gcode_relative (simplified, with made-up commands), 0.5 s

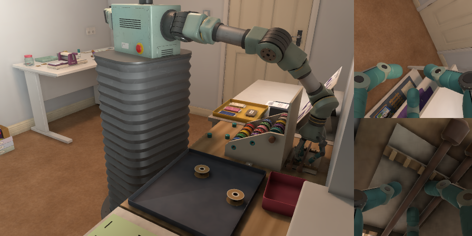R 218 -703 28, -2 11 -99, -20 97 11, 36, tips 0 -26 147, 23 13 147, -23 13 147. L 538 367 358, 68 19 -71, 68 18 71, 33, tips 0 25 146, 21 -12 147, -22 -12 147. Base. Camera -816 -1014 594, 66 64 -39, 70 -71 1

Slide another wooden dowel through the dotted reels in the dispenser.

T1 G91 G1 X0.0 Y0.0 Z0.0 A0.0 B0.0 C0.0 S16.7
T1 M100 (thumb) 0.0 13.0 0.6
T1 M100 (index) -7.4 -3.8 -0.3
T1 M100 (middle) 8.1 -4.1 0.1
